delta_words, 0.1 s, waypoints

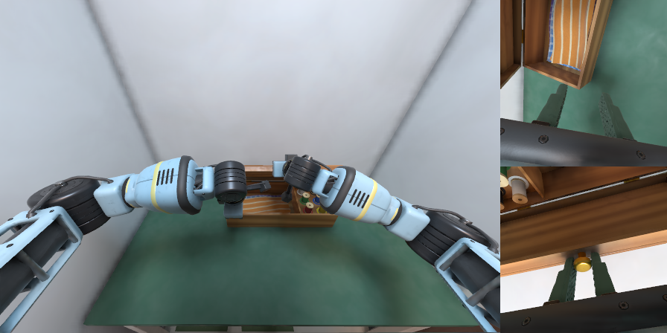R 127 378 488, 0 54 84, -100 0 0, 22. L -44 440 352, 0 91 41, -1 41 -91, 45. Base. Head 0 38. Camera 648, 0 62 79, 100 0 0

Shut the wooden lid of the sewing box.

R down 20 near 20 tipaway 0 close 3 L away 1 tipaway 0 B500500500 E499500
